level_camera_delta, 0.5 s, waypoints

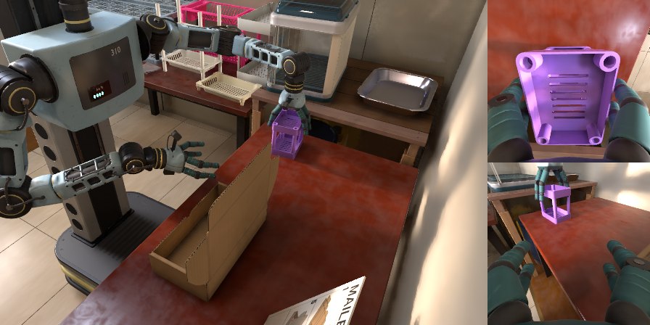R -101 651 854, 86 31 41, 43 0 -90, 104, tips 19 -60 131, 19 60 131, -19 60 131, -19 -60 131. L 175 643 1055, 0 100 0, -91 0 41, 112, tips 19 66 131, 19 -66 131, -19 -66 131, -19 66 131. Base. Camera 1352, 1 61 79, 100 -2 0

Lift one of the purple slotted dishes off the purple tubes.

R500500500500500500501t500500499i500500500m500501500r500500500 L500500500500500500461t500477500i500522500m500522500r500478500 B500500500
